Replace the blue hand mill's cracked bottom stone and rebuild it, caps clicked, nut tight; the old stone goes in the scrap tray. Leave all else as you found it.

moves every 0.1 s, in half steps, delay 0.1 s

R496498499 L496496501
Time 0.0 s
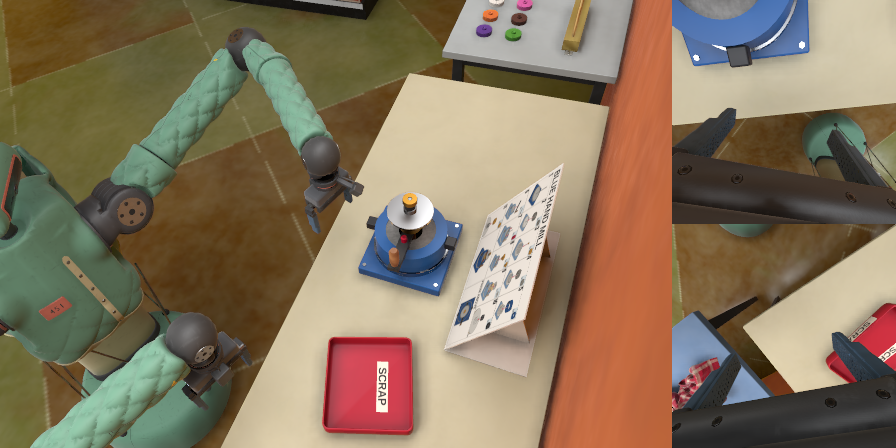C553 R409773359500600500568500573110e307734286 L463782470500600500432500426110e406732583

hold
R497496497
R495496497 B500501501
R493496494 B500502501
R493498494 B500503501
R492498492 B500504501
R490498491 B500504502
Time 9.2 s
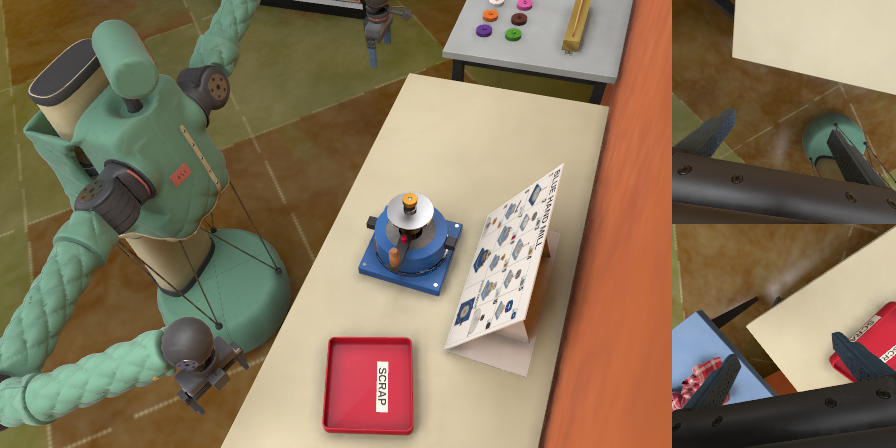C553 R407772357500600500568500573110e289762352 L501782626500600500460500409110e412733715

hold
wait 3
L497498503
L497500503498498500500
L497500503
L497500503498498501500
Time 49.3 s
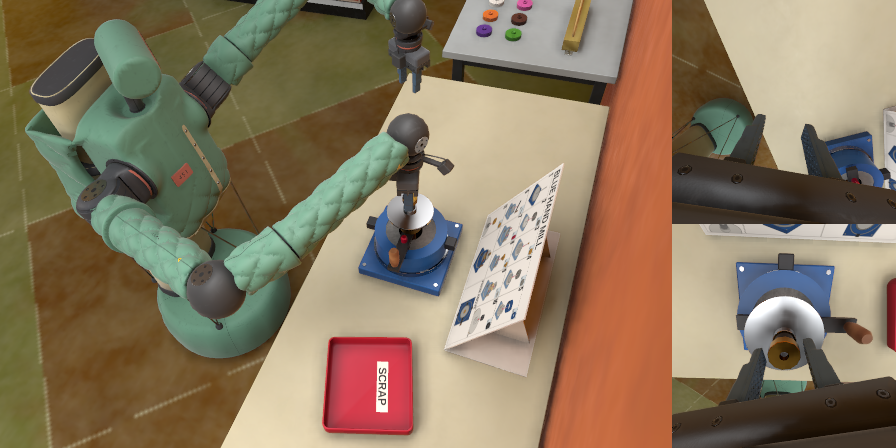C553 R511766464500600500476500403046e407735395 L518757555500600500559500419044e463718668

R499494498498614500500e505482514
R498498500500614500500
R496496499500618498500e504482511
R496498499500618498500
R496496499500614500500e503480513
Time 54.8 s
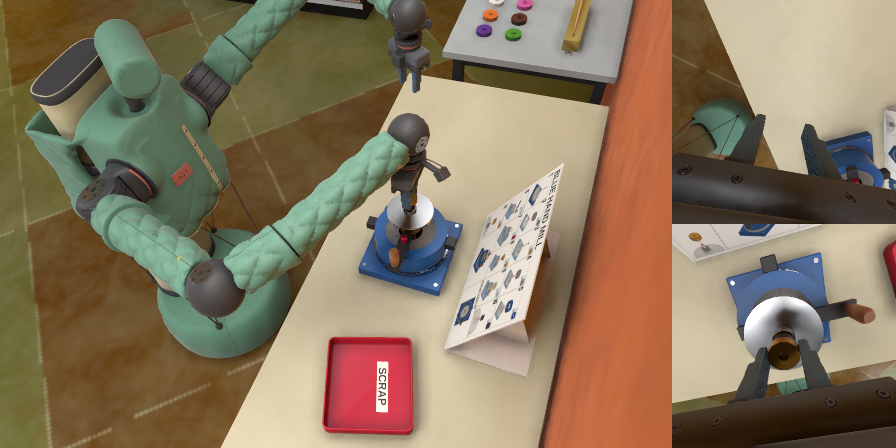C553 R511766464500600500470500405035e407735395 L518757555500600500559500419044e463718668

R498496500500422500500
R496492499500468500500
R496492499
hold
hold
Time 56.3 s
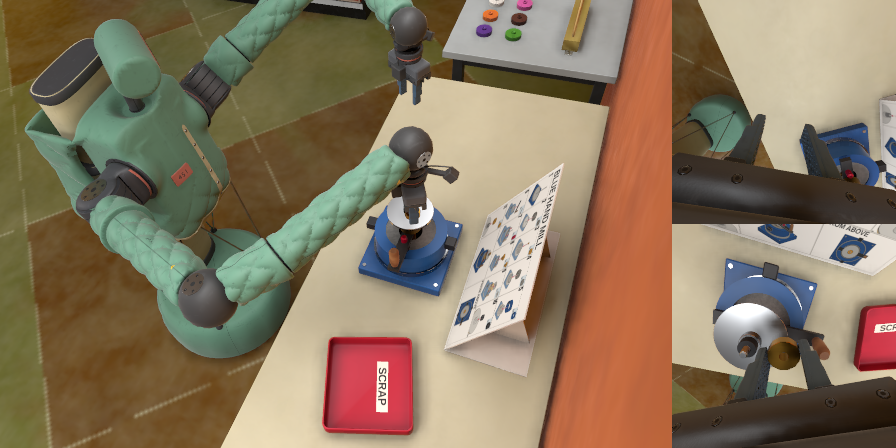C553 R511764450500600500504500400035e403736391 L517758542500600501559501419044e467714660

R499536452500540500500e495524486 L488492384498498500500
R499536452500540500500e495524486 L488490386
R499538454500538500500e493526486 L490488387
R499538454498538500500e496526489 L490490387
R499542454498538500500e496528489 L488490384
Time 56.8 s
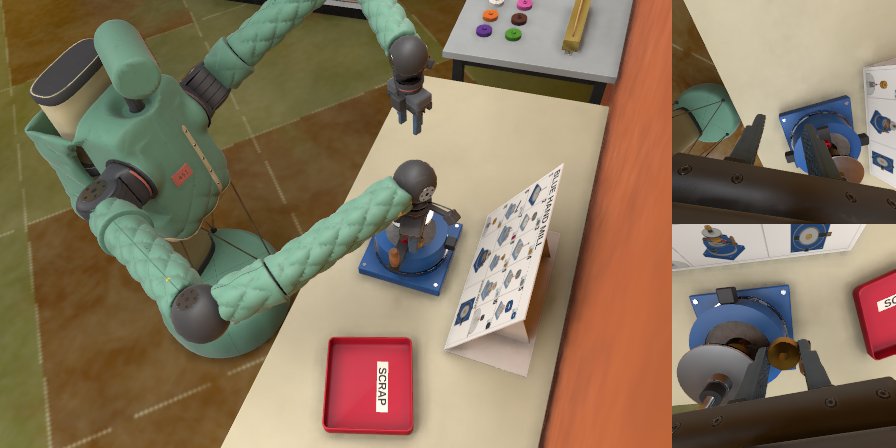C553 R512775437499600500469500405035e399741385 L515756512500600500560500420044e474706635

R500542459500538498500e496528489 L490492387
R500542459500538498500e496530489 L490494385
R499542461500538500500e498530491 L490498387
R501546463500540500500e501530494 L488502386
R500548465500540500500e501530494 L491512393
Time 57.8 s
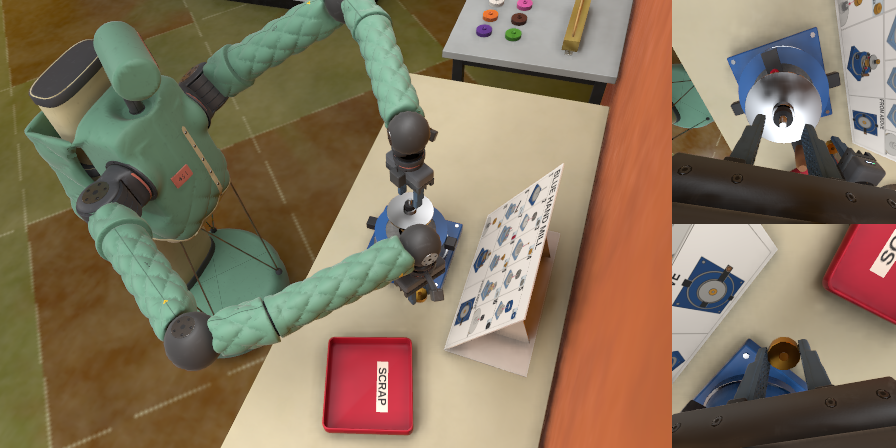C553 R512802418500600500414500448035e393752377 L511765464500600500560500420044e479705587

R498570489500526500500e510540500 L499528504498500500460e511520486
R499562494500514500500e510538502 L498510501499500498460
R499546498500506500500e511532505 L498500501500500498460
R497530503e513526507 L497498503500500500460
R499518504500500500517e514518510
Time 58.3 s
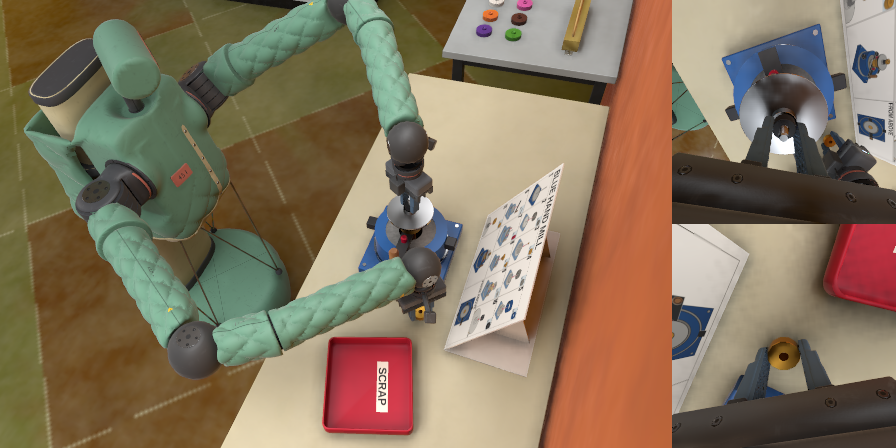C553 R512819415499600500407499463035e392760376 L511771464501600500560500420025e480706587

hold
hold
R500496502
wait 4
R501496504
R501496506
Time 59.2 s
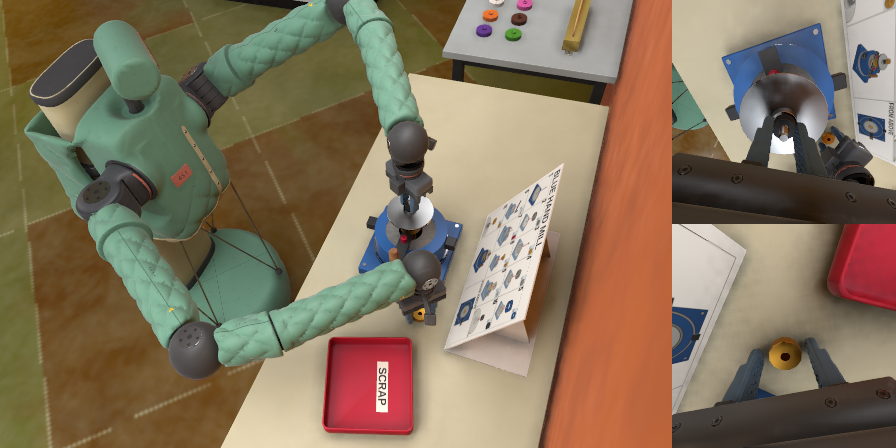C553 R512820415499600500407499463052e392761376 L511771464500600500560500420024e480707587

hold
hold
R500486502 L500486500
R500468502 L500470500
R500440502500502500500 L500446500
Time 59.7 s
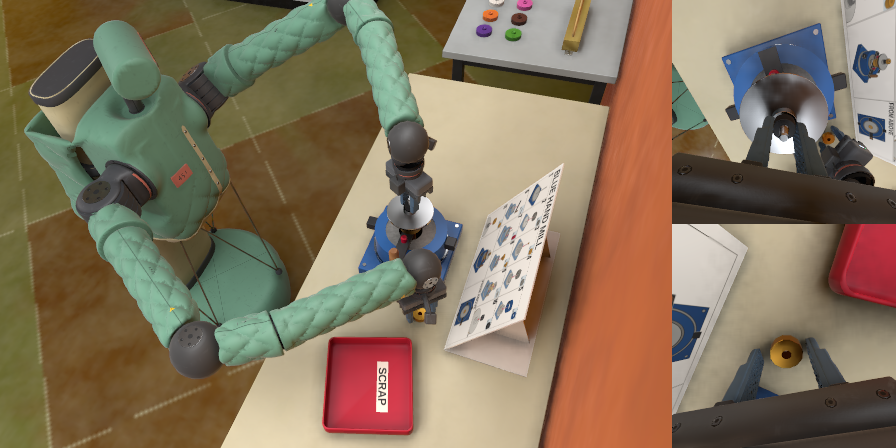C553 R513820416499600500407499463052e392761376 L511771464500600500560500420024e480707587

R497416503500506500500e511470513 L500432502
R498398508500516500500e514458518 L506440508
R498390510498526500500e518456521 L514460518
R500392518498534500500e519458523 L530492538
R498402524500538500500e519462523 L547518554
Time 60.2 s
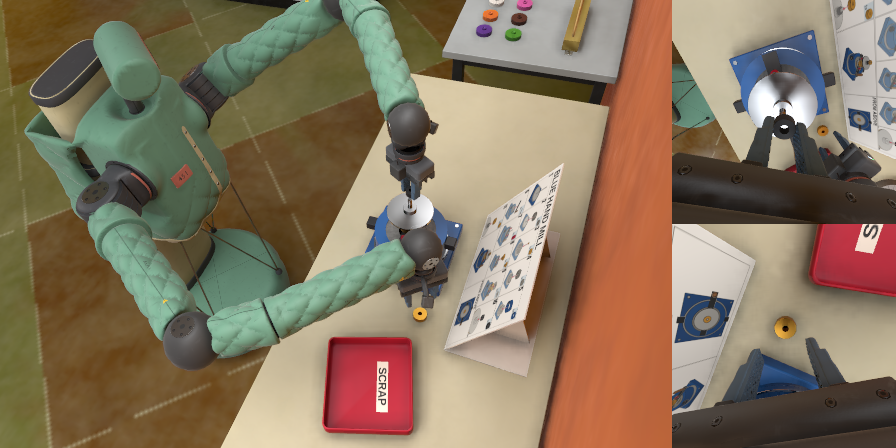C553 R513799417500600500404500473052e392751378 L512758465500600500560500420024e478703588

R498410534500540500500e521464525 L557540565
R498412543500540500500e526462531 L561552570
R495418554500538500500 L560560570
R495422563500540500500 L560566570e523548532
R495432573500540500500 L558570567e522548528
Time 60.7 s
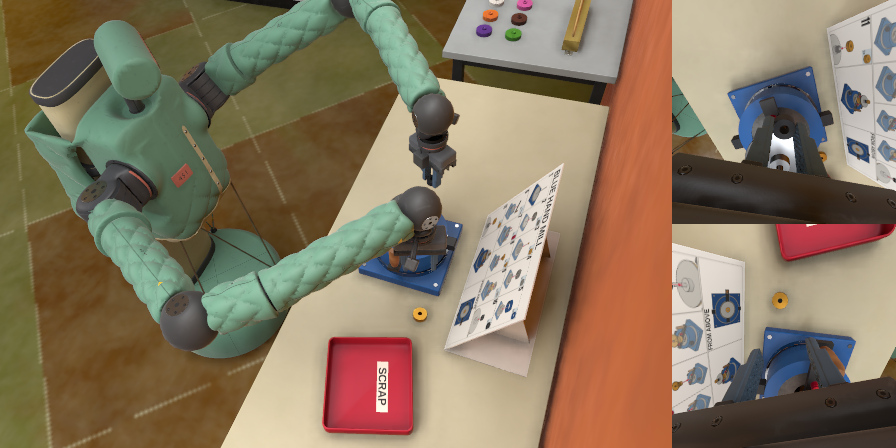C553 R513776426500600500400500508052e395738383 L527769480500600500560500420024e482710600

R494440577500538500500 L553572562e521550524
R494450585500538500500 L552580560e522554522
R494462587500538500500 L549580555
R493476591500538500500e533484541 L544586549
R492492586500536500500e534490539 L537590542
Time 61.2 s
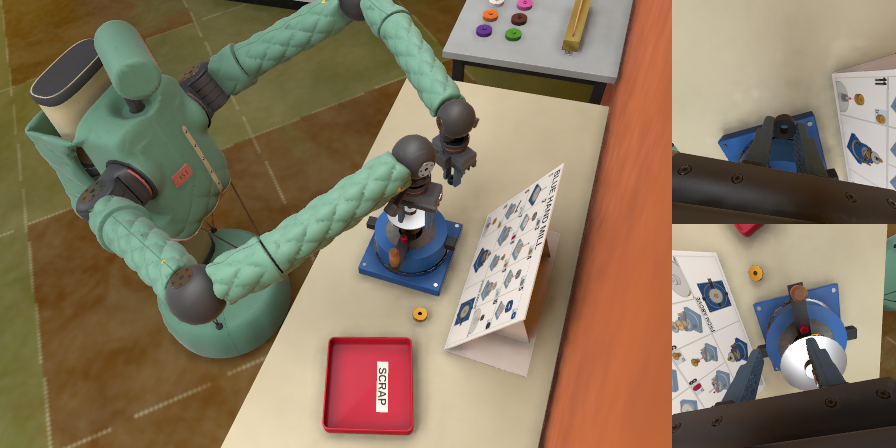C553 R512761447500600500410500543052e400729391 L542790496500600500560500420024e487721611

R492514576500526500500e533502533 L526594531
R494536558500518500500e529516523 L518594521
R496552532500510500500e526530512 L508578508
R497556512e515536499 L501558502
R496544501502502499500 L496534499
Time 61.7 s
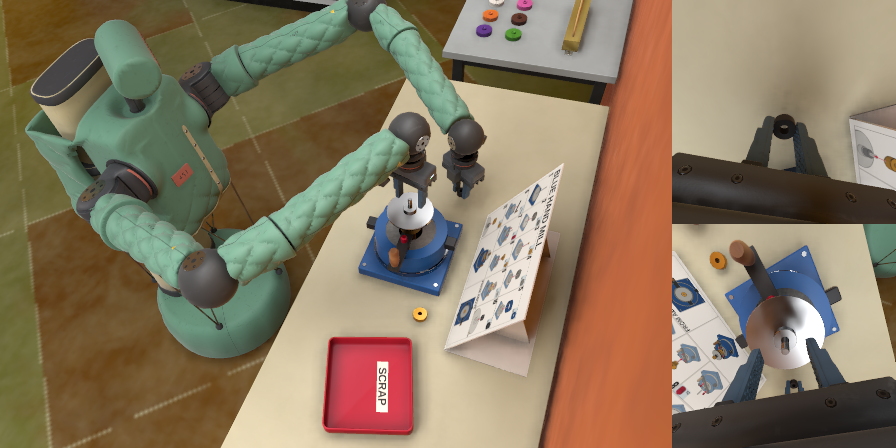C553 R511767464500600499421500562052e405728397 L549814504500600500560500420024e490733614

R494528499 L496520499
hold
R498502500
hold
R498498500500500500460 L498496500500500500520
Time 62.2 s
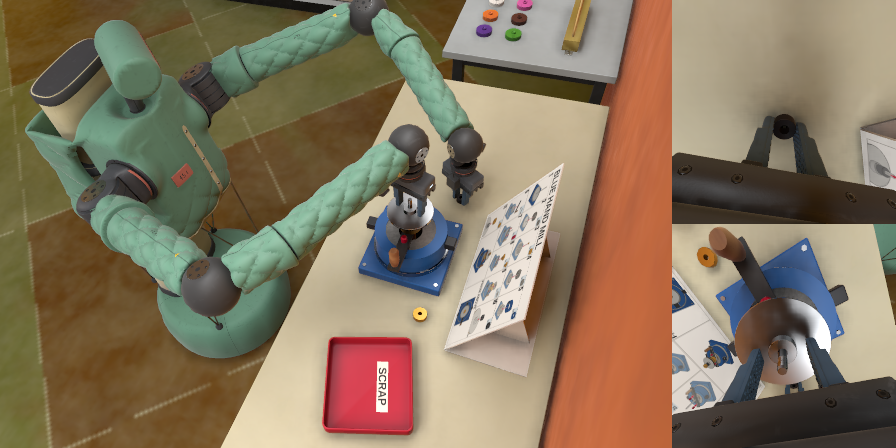C553 R511774465500600500422500562052e405731395 L549820504500600500560500420024e491735614

R496496499500500500460
R496496499500500500460
R496496499500500500469 L496496499
hold
hold
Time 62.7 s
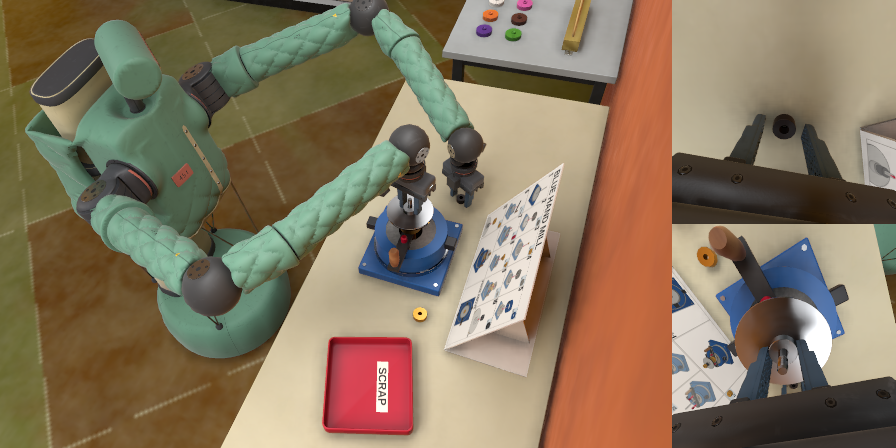C553 R511775465500600500422500562031e405731395 L549820504500600500560500420044e491735614

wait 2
R500484502
R501468504 L498494500
R499444504 L498486500
R500428502e511476523 L498472500
R499428498e508476520 L496446499
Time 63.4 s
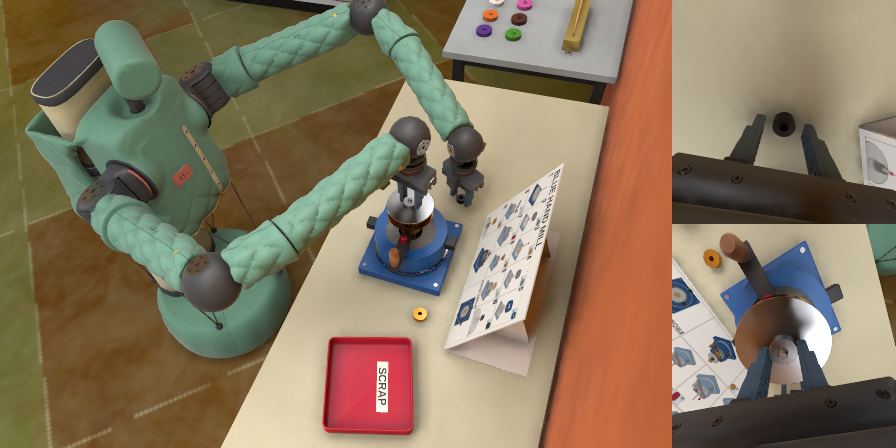C553 R512765465500600500422500562031e406727398 L549818504500600500560500420044e491734615

R498440489e506484516 L495422497
R502464464500502500500e501500502 L486406489e493470478
R507484436500506500500e498512491 L477398476500500500497e492464471
R509502412500512500500e492520480 L467400465e492464465
R511512394500518500500e490524475 L461404458e493468459
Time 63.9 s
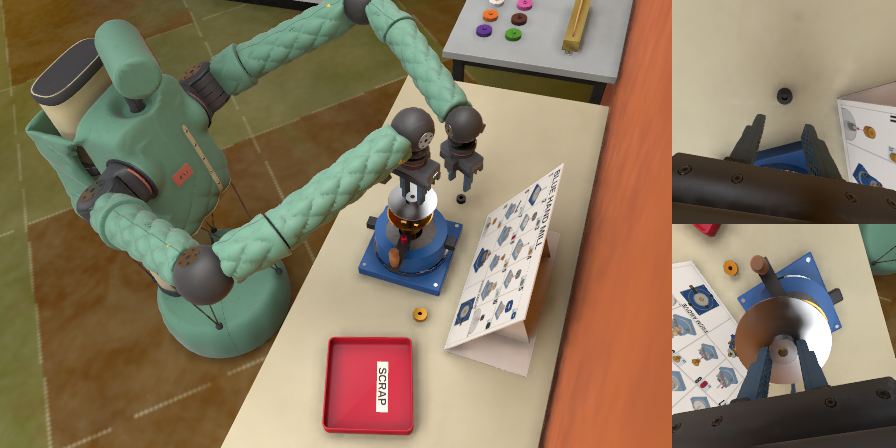C553 R513757456500600500424500565031e404724397 L546797501500600499560499420042e488726614

R511518392500524500500e489526477 L454410452e492470455
R512522390499528498500e491528477 L447412446e492470449
R513528392499532498500e494530480 L444418443e493470445
R513530392500532500500e498530483 L441424439e492472438
R513532394500532500500e501530488 L439432436e492474437
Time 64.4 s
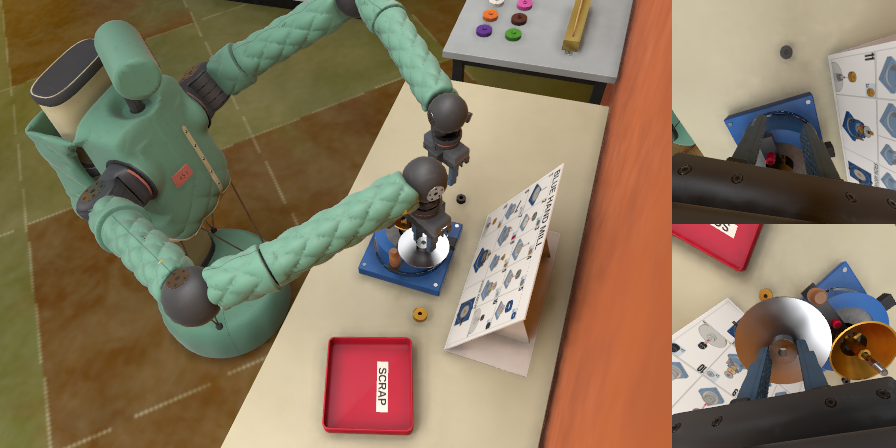C553 R517764427500600500441500581031e397728389 L533775488500600499560499420041e484714606

R511534394498532500500e501534488 L436438433502500500500
R510536398498532500500e506534491 L434448433
R512540398500532500500e511534496 L432460430
R513542400500532500500e514534501 L442486441
R513546400498532500500e518540502 L455510454
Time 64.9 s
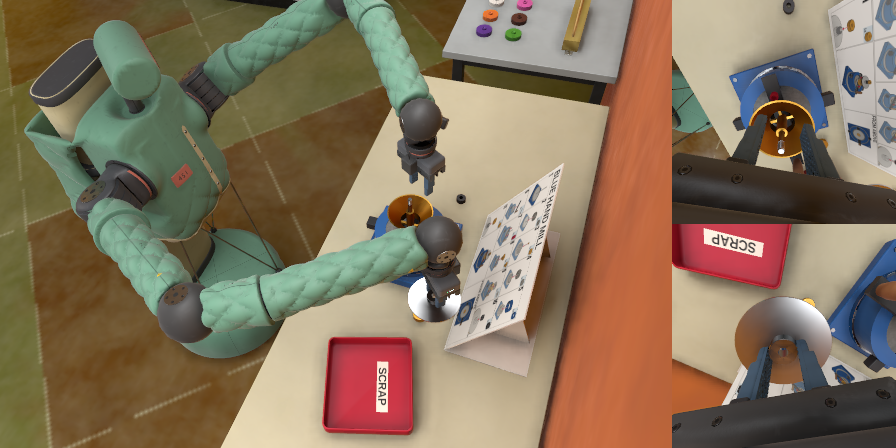C553 R520775400500600500467500594031e395734384 L517763470500600501560500420041e480705593

R512550404498532500500e522544503 L470540472
R512554406498534500500e523542507 L483564486
R513558411499534498500e526542510 L493572496
R512564416499532498500e532550512 L498564501
R508572424500528500500e535552517 L497544503
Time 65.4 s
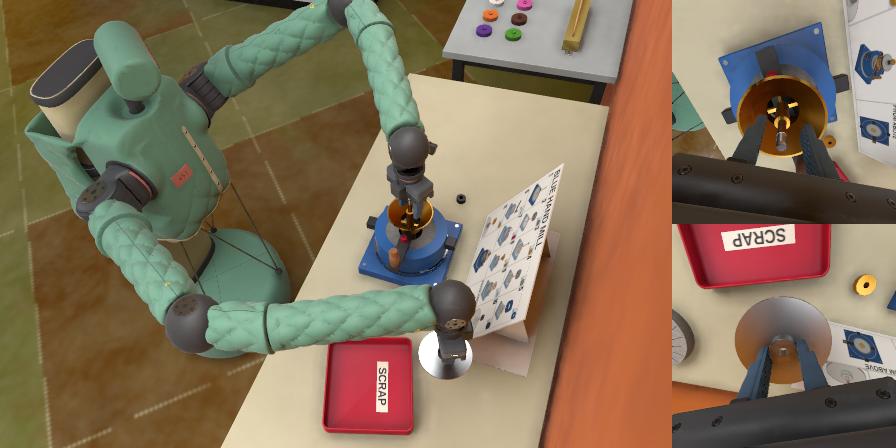C553 R523790374500600500497500600031e396742382 L511776464500600501560500420041e481708587

R505582435500524500500 L497526503498500500460
R505588454498518500500 L499512504
R502588474498512500500
R500572490498506500500
R499550498e525538514 L500496500
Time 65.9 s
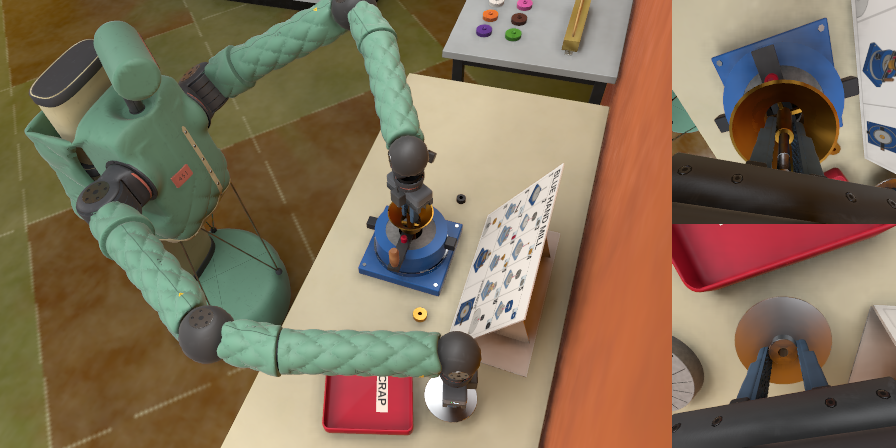C553 R525813361500600500514500599031e398754382 L511782464500600500560500420019e483711588

R500530502e523524518
R499516504500500500519
R499504504
hold
hold
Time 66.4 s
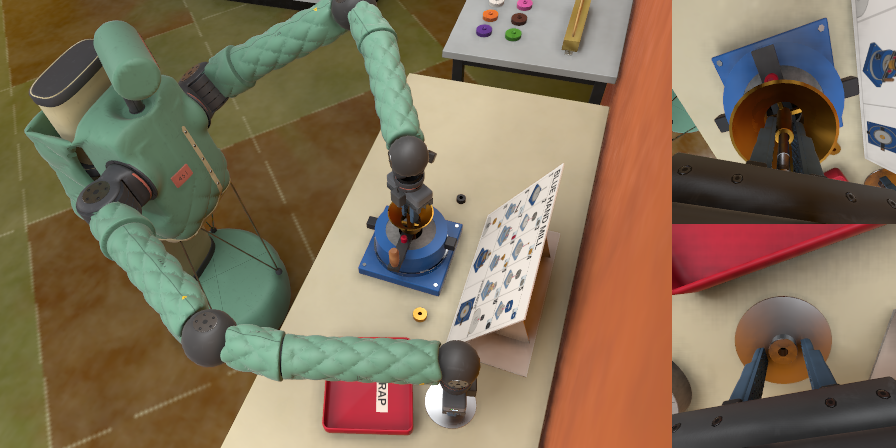C553 R525820360500600500514500599050e399758381 L511782464500600500560500420019e483711587

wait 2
R498484501 L500484500
R497468503 L498470500
R496442507500502500500 L498440500
R494420517500506500500 L498416500
R490408541500514500500e511466515 L498396500e484476480
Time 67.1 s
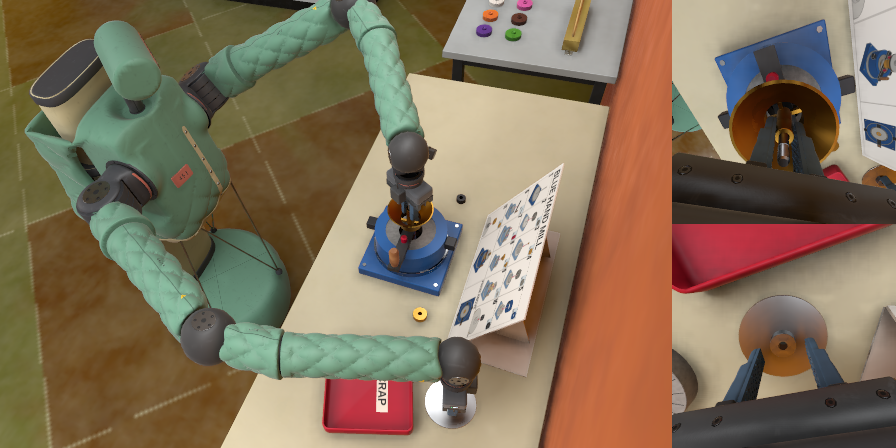C553 R525814361500600500515500599050e398756381 L511777464500600500560500420019e482709588

R485410564500524500500e504460511 L500390500e481470477
R481418580500532500500e502464509 L498394500e485476478
R480434584500536500484e502474509 L499418504e492488482
R483444588500540500500e504478509 L500448516e497496495
R481448588500540500500e505480512 L498478534e503504513
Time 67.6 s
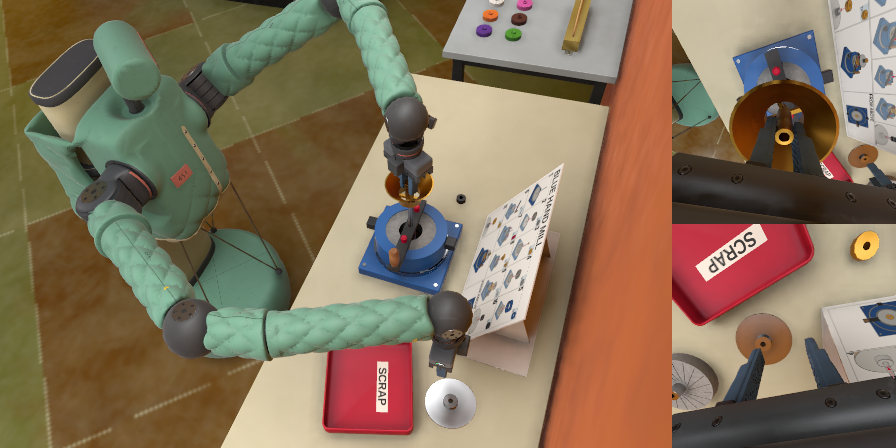C553 R521793376500600499537501593050e394743380 L511753464501600500560500420019e476700587

R481450590502538500500e507480512 L494504558e509512539
R478452593502540500500e509478514 L492524578e512520560
R479454596500540500500e511480515 L491544590e516528572
R479460596500540500500e514482518 L490556592e515534576
R480464594502540500500e516482518 L491562590e513536573
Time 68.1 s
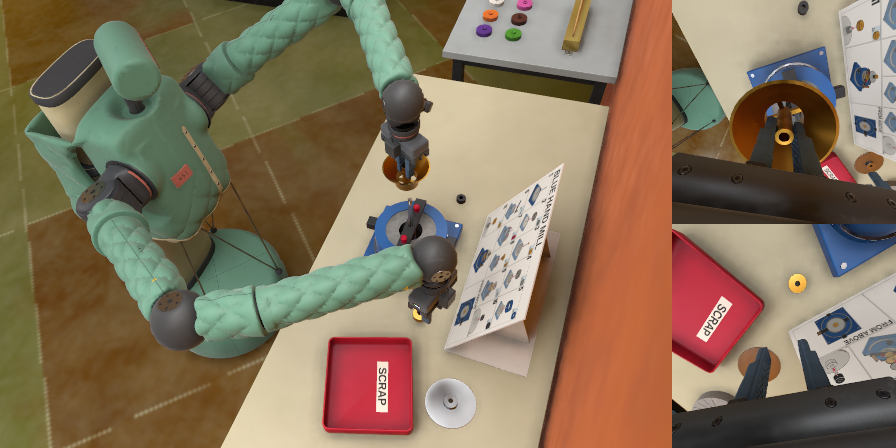C553 R517781400500600499568500574034e391735381 L510756479501600500560499420019e477701603

R478468593502540500500e516482520 L491566588e512538571
R477468597502540500500e519480523 L492570584e510542568
R477472597500540500500e521482525 L491572580e510544562
R477478597500540500500e523484526 L493576574e511546556
R477484595500538500500e525484526 L492580568e511546550
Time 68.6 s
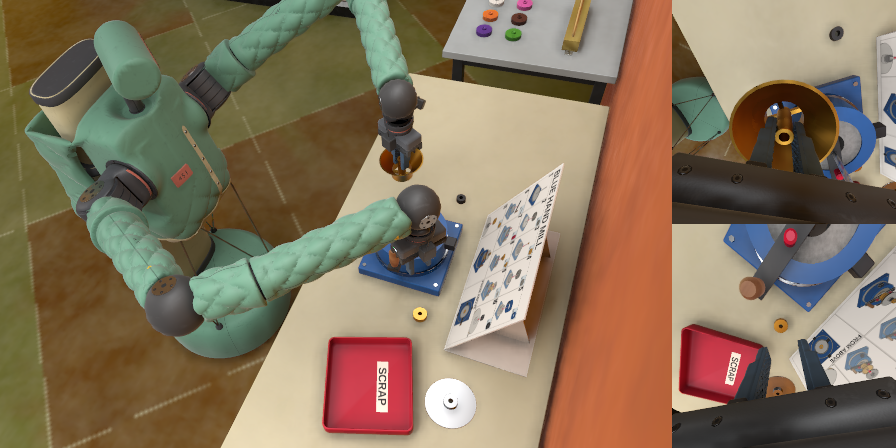C553 R512774425500600500590500544034e391727385 L508775502501600500560499420019e478709625

R476496599502538500500e527488527 L491588562e510550544
R477510597502534500500e528496527 L493592554e513550534
R482530576500524500500e528508519 L496590536e515550516
R486552552500516500500e526522512 L495588521e518544502
R493566523e522534503 L496568507e519534490
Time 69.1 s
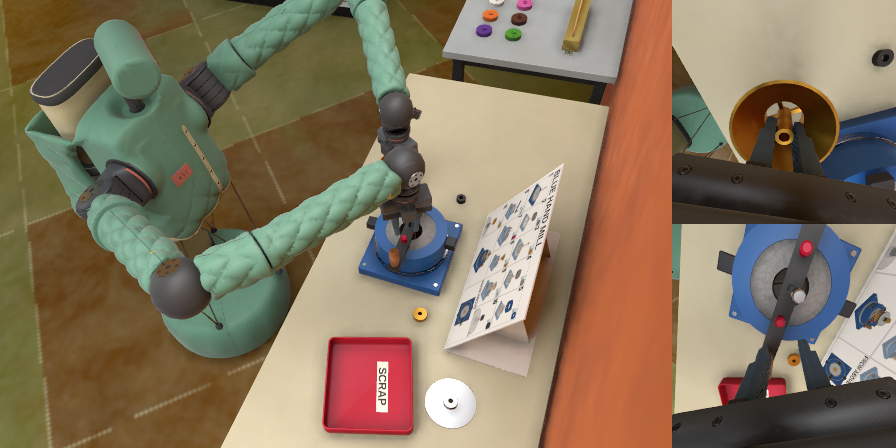C553 R507775450500600499599500515034e395722390 L507799517500600500560499420019e480720638

R495566505e519538498 L498546501
R496550501e516530500 L496526499
R496528501e514526501 L496514499
R498508501e514518503 L498502500
Re513514505
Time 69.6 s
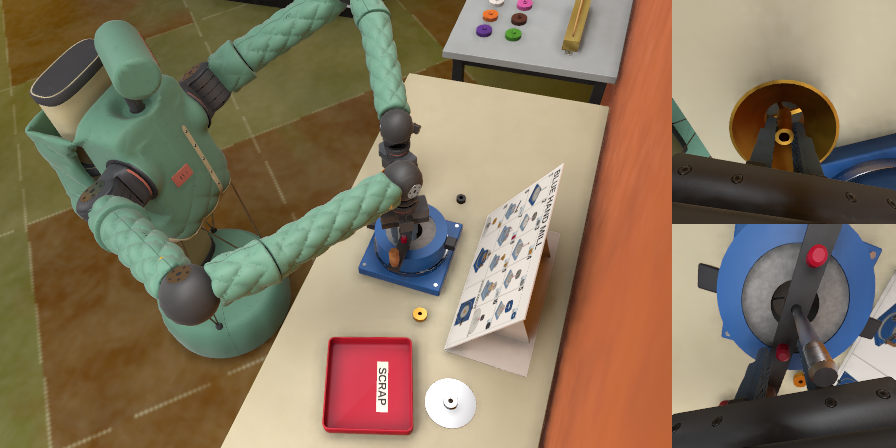C553 R506790453500600499599500512034e397727389 L507812518500600500560500420019e482725638

hold
R497498497500502500466 L498498500502500500522
hold
hold
hold
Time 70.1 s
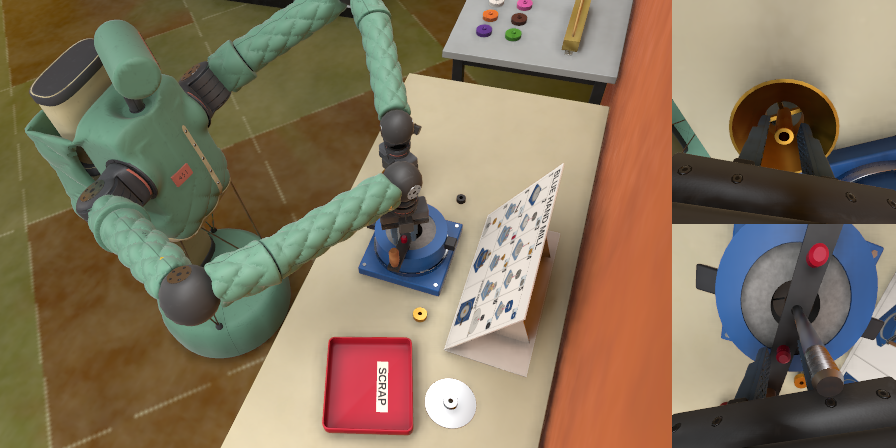C553 R506790453500600499599500511028e397728389 L507812518500600500560500420041e482725638

hold
hold
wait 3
R498492500
R498488500
R498482500
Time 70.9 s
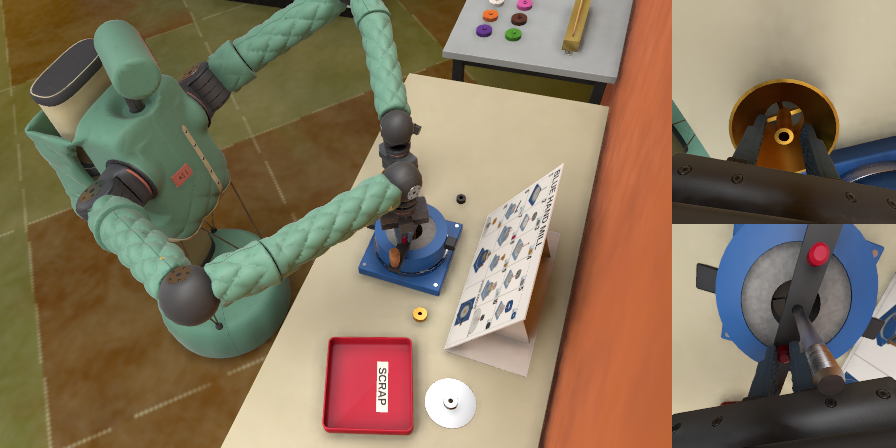C553 R506790453500600499599500511015e397728389 L507812518500600500560500420041e482725638

R498478500
R496474499
R496472499
hold
hold
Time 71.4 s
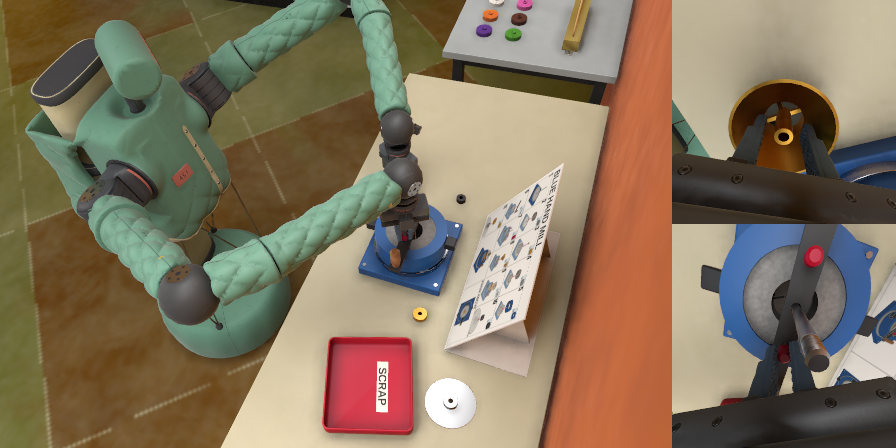C553 R506786453500600499599500511015e396726389 L507812518500600500560500420041e482725638

hold
hold
hold
hold
R494494499
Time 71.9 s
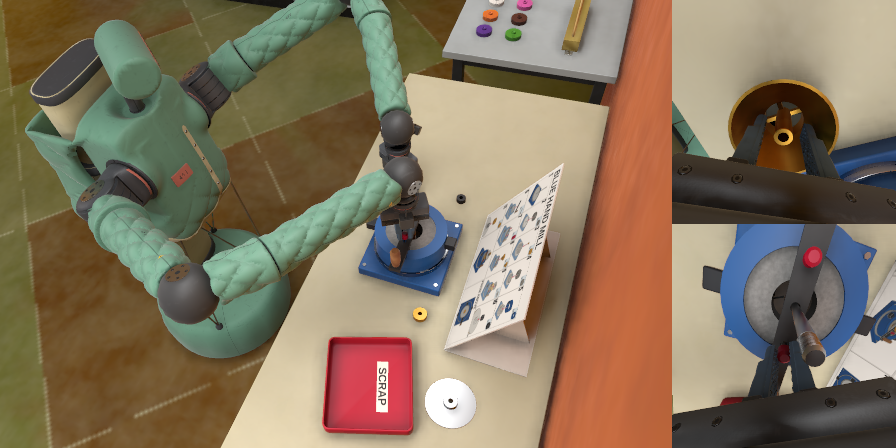C553 R506787453500600499599500511015e397726389 L507812518500600501560500420041e482725638

R495496497
L498496500
hold
R496496499
hold
R496492499 L496496499
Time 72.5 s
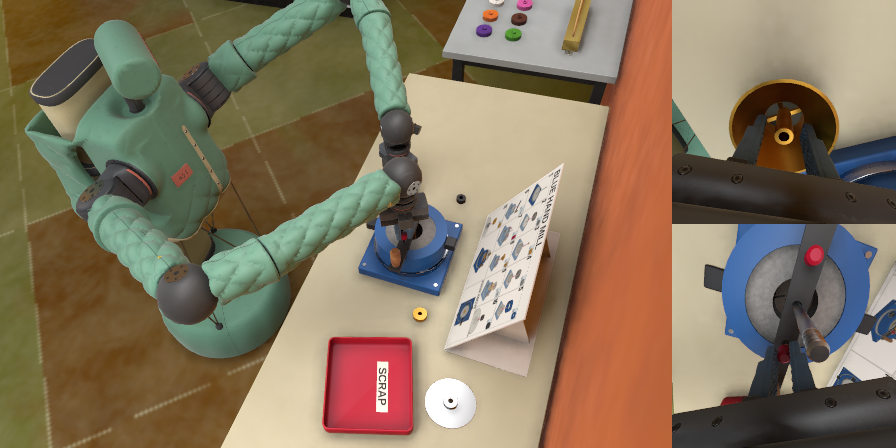C553 R506786453500600499599500511015e396726389 L507812518500600500560500420041e482725638

R496484499
R493474496
R479470493
R460478486500504500500 L498492500
R438496477502508500500e460500468 L496480499
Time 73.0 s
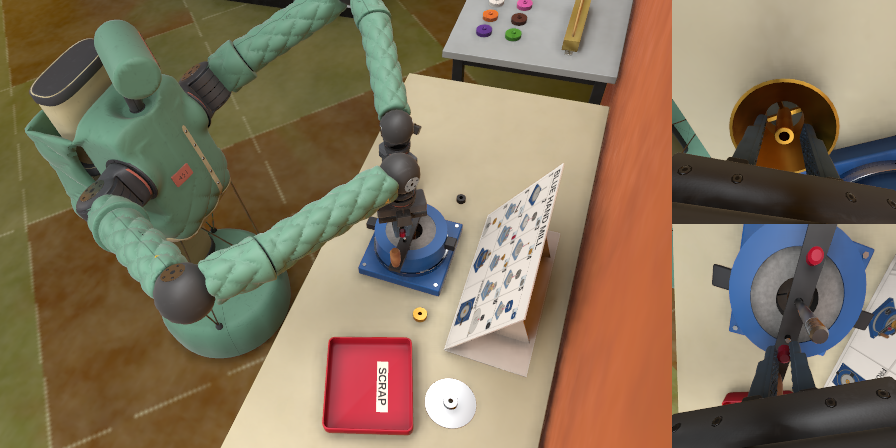C553 R504782452500600499599500511015e394725388 L507812518500600500560500420041e482725638

R419516468502510500500 L496464499
R410530464500512500500 L499444498
R405544465500516500500 L501430488
R413554469500516500500 L506428466e503474462
R419566468500516502500 L511428443500500500493e507468436
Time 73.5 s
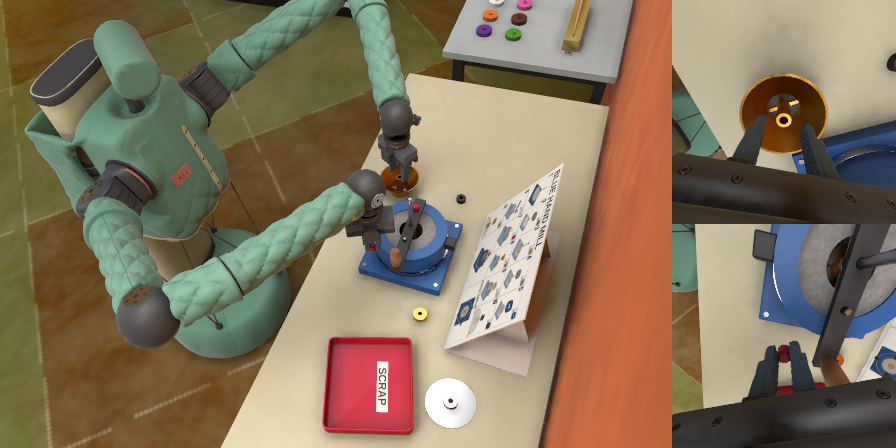C553 R484787445500600500600500501015e378726376 L507802517500600500560500420041e480722639

R432576474500516502500e463534466 L515434421e514472417
R447588481500514500500e475540474 L518440408e517478401
R470590489500512500500e496542483 L521446402e517484395
R485584494500510500500e510542492 L521452402e515490393
R494564501e517534498 L520462406e513496394
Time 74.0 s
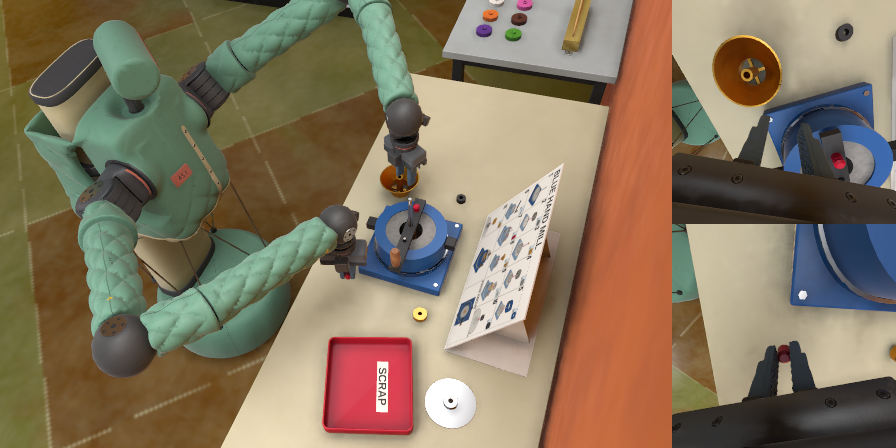C553 R469809439500600499599500488015e367734367 L511785497500600501560501420034e482713619

R495546503e516526500 L516474413e511502400
R497526503 L514494433e511510418
R499512504500500500519 L509514455
L505534481
R501500502 L503544497
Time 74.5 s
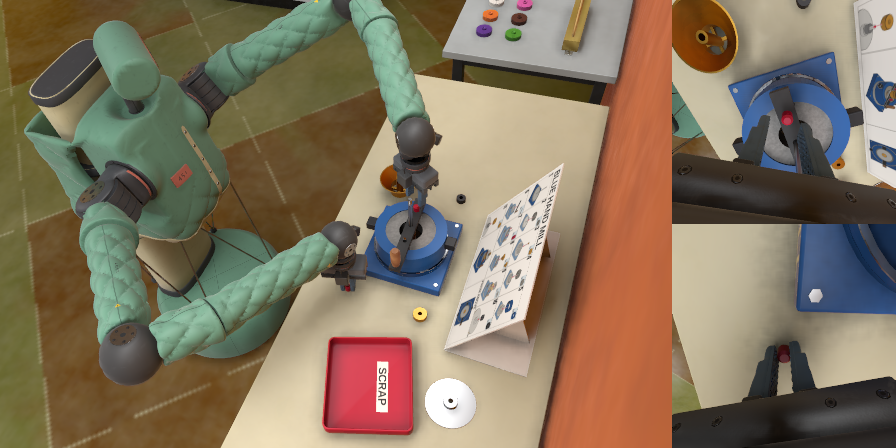C553 R468820439500600500599500486015e368739366 L515782476500600501560501420034e483712598

L501536504
L499522504
hold
L498500501
L498496501498500500466
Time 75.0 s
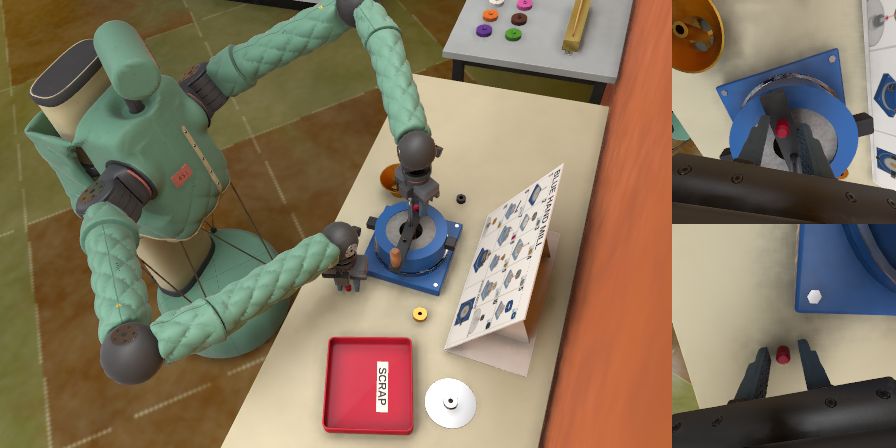C553 R468821439500600500599500485034e368739366 L516790475500600501560500420034e485716597

hold
hold
hold
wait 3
L499494504
L499488504
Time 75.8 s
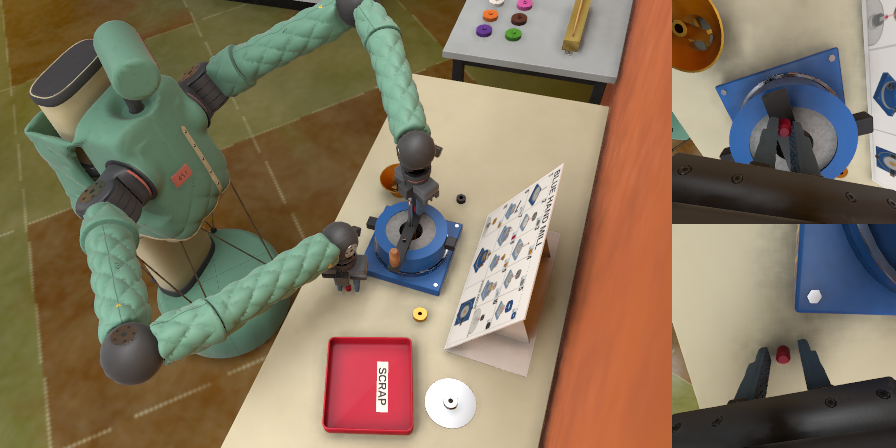C553 R468821439500600500599500486034e368739366 L516790475500600500560500420015e485716598

R497496503 L499484504
L499478504
L499474504
L499472504e499496485
L498486501
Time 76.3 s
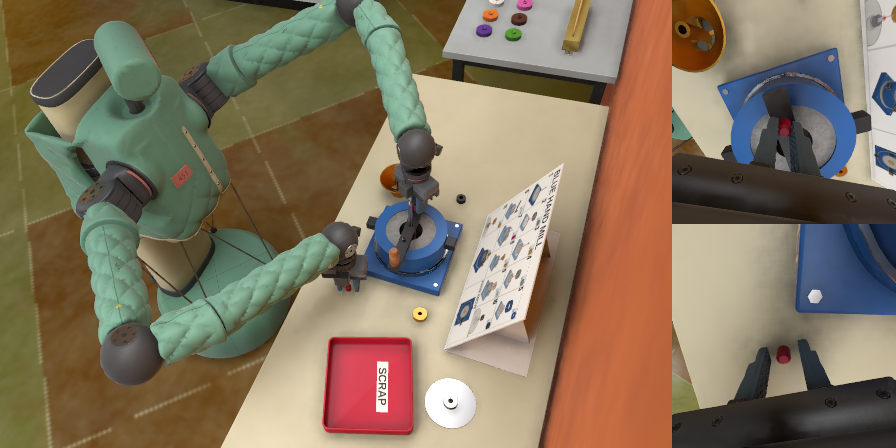C553 R468821439500600500599500485034e368739366 L516788475500600500560500420015e485715598

L500496500
hold
hold
hold
hold
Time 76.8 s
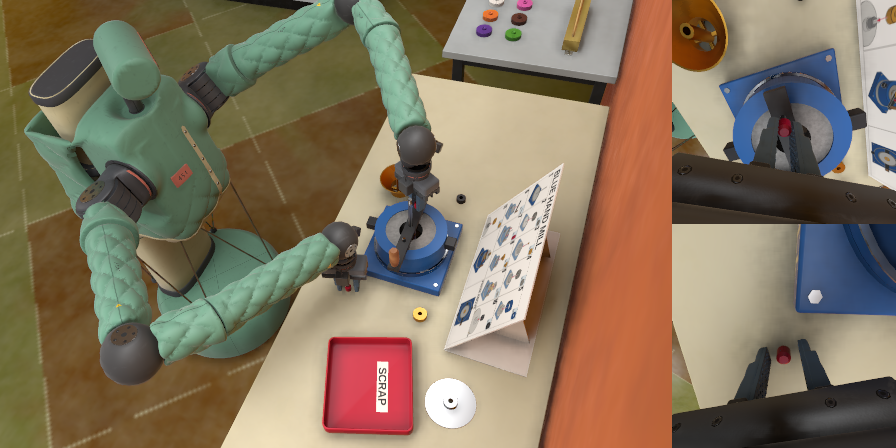C553 R468821439500600500599500485034e368739366 L516786475500600500560500420015e484714598

R500496502 L499496504
R501496504 L501498506
hold
R501498504
hold
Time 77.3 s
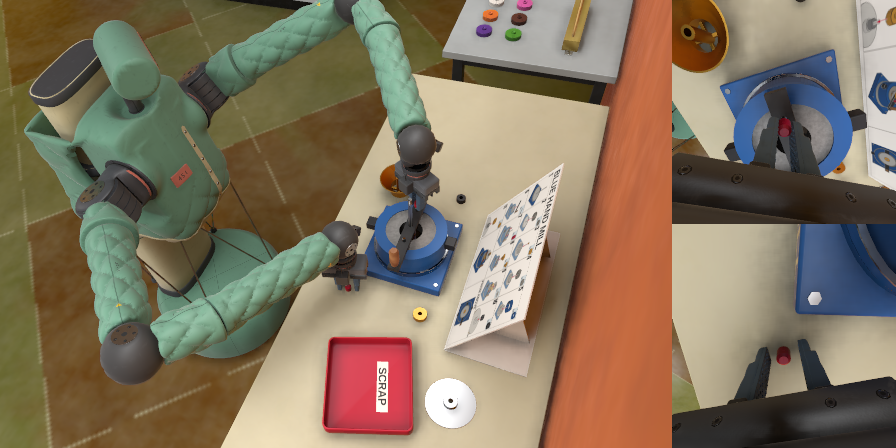C553 R468821439500600500599500486034e369739366 L516786476500600500560500420015e484714598

hold
R498484501 L498486501
R498470501 L499476504
R499446504 L503472515500502500500
R499422504500502500500 L509478531500504500500
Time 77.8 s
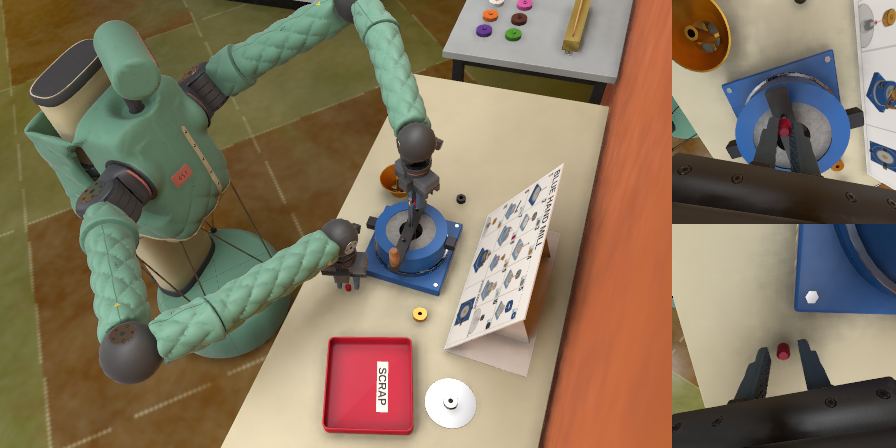C553 R468817439500600500599500486034e368738366 L516784476500600500560500420015e484714598

R501402504500506500500e499464512 L517496551500510500500
R505392505500508500514e501456515 L523518567500518500500e508526543
R512388509500510500500e509456521 L529536579500526500500e512536552
R522392511500512500500e521460525 L532548584500530500500e513544559
R539410519500514500500e539466534 L532558584500532500500e513552557
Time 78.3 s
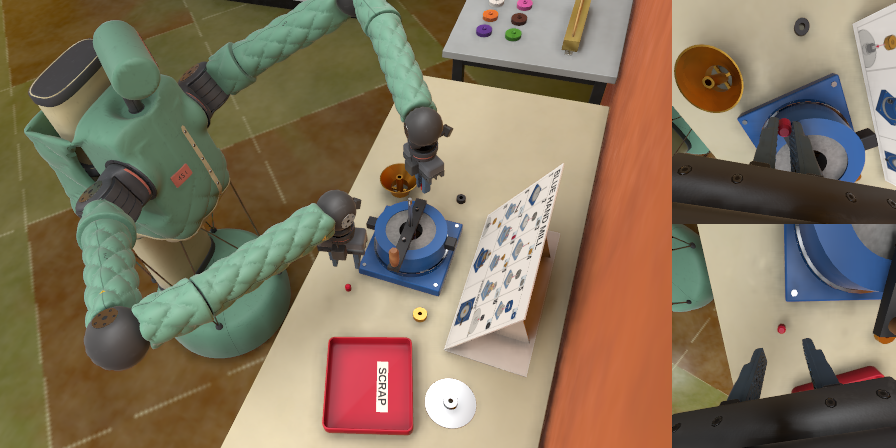C553 R470791440500600500598500479048e366728369 L522787491500600500547500411015e485716611

R558428526500514500500e558472543 L530564581500532500500e512552554
R578454535500512500500e578480553 L527568576500532500500
R591476540500514500500 L525574570500532500500
R597498544500514500500 L518578554500528500500
R595514541500512498500 L512576538500520498500e511544515
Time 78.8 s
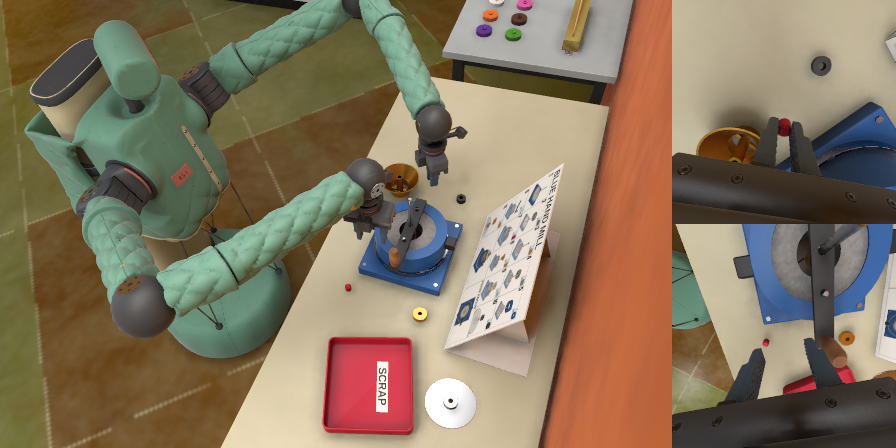C553 R489778448499600500594501467048e379719380 L530806511500600500519500402015e486729628

R580530534499510498500 L506562520500510498500
R563542527499508498500 L499546506500504500500
R536548515500504498500 L496528499
R515550506e532532512 L496514499500500500519
R502538500e519522507 L496504499
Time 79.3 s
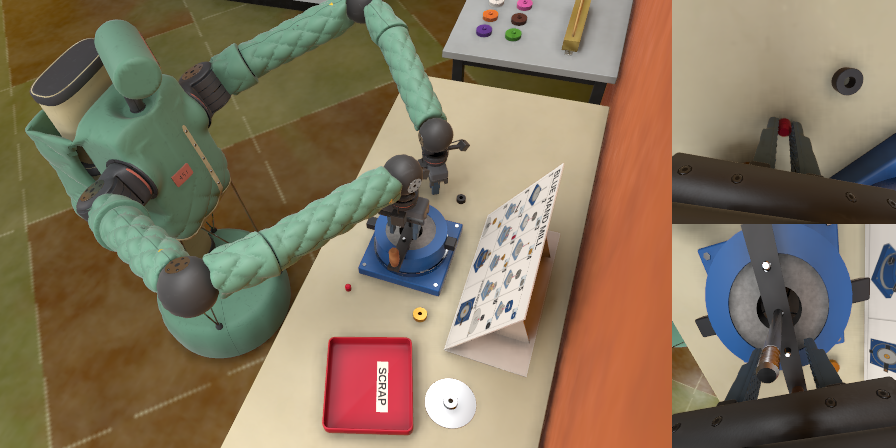C553 R507788455499600500592501460048e397723391 L532820515500600499512499401015e488736631

R498526500
R496512499
hold
hold
R498496500500500500460
R498496500500500500460
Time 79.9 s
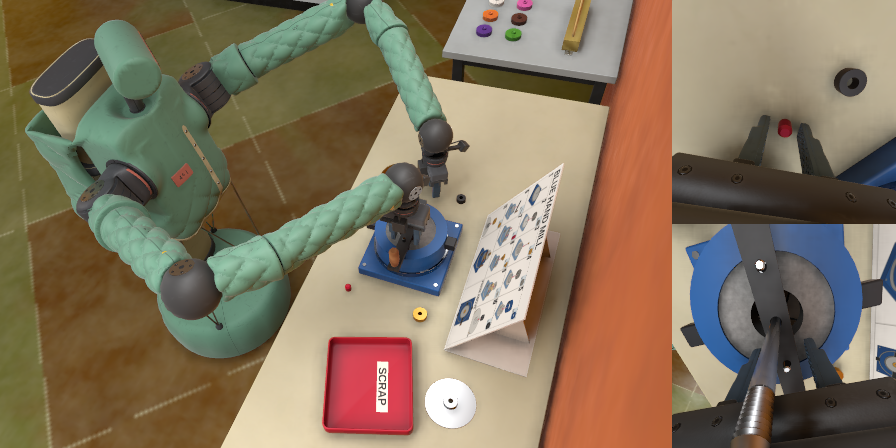C553 R507794455500600500592500460048e398725391 L532821515500600499512499401034e488737631

R498498500500500500460
R496498499500500500460
R496498499500500500490
R496498499500500500490
R496498499500500500490
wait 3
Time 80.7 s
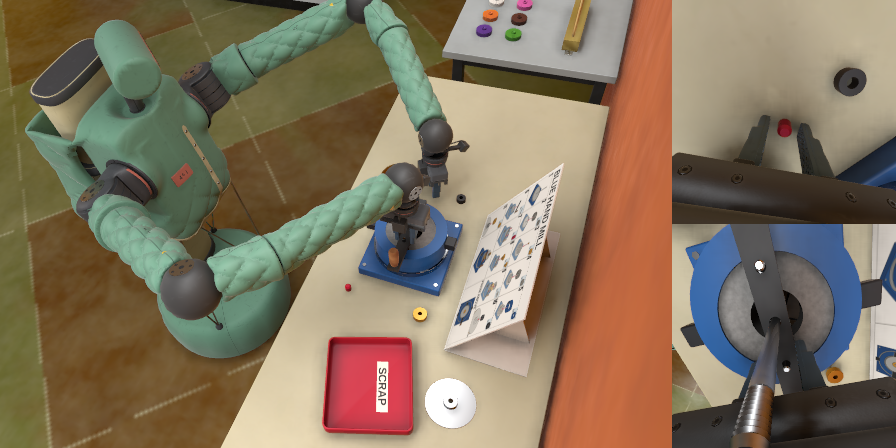C553 R507794455500600500592500460028e398725391 L531821515500600499512499401034e488737631

hold
hold
hold
L497498495
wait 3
R496486499
R496470499
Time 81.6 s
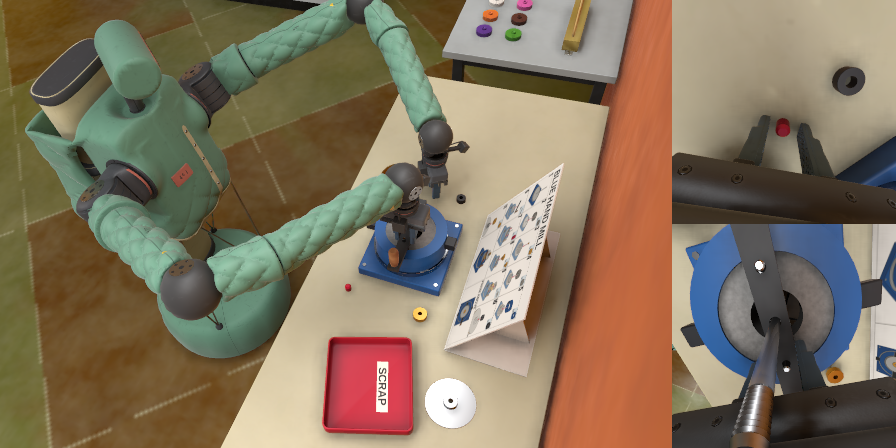C553 R507794455500600500592500460028e398725391 L531821514500600499512499401034e488737631

R498438500
R498412500
R498390500e501466521
R496382499e501460523
R496390499e503466523 L498496500
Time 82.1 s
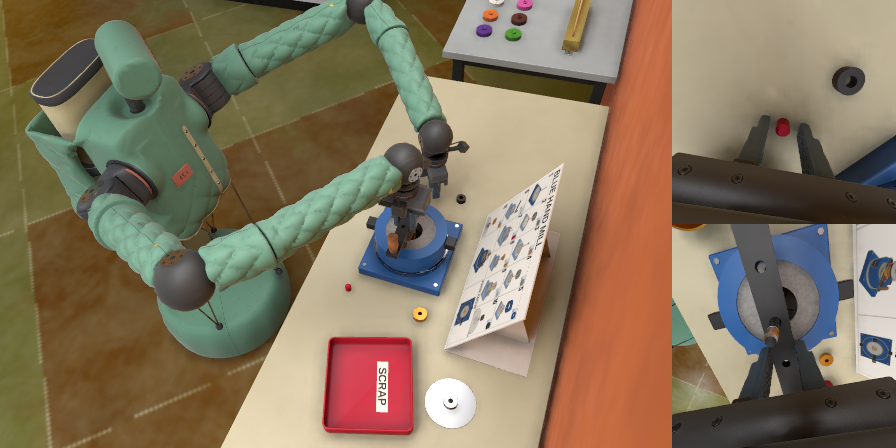C553 R507775455500600500592500460028e396719393 L531821514500600499512499401034e488737631

R497408497e506476520
R492436490500496500500e504490511
R484462482500492500500e497500497
R472490469500484498500e487514478
R465504459500476498500e479524466
